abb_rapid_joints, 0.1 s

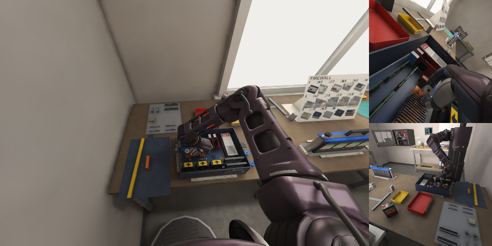R joints 89 21 -135 93 79 -82 172, 446 -186 58, -1 0 -100, -9 -100 0, 28, tips 13 19 105, 19 59 105, 6 60 105, -8 34 55, -18 33 49. Torso joints 756. Base. Head -12 48. Camera 128 -19 656, 65 -14 -74, -21 -98 0
MoveAbsJ [89.2,21.2,-134.9,93.2,79.4,-81.8,172.0], vmax, fine, tool0;
g_MoveTo 28.4;
Set_thumb [12.8,18.7,104.7];
Set_index [19.5,59.4,105.2];
Set_middle [5.7,59.9,105.2];
Set_ring [-8.0,33.8,54.8];
Set_little [-18.2,33.2,49.4];
Set_torso [756.3];
Set_base [0.0,0.0,0.0];
Set_head [-12.1,47.9];

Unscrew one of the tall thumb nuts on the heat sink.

MoveAbsJ [89.3,21.2,-135.0,93.6,78.8,-81.6,172.2], vmax, fine, tool0;
g_MoveTo 20.9;
Set_thumb [12.8,24.7,104.7];
Set_index [19.5,55.4,105.2];
Set_middle [5.8,54.9,105.3];
Set_ring [-8.0,33.8,55.8];
Set_little [-17.9,33.1,48.7];
Set_base [0.1,-0.2,0.0];
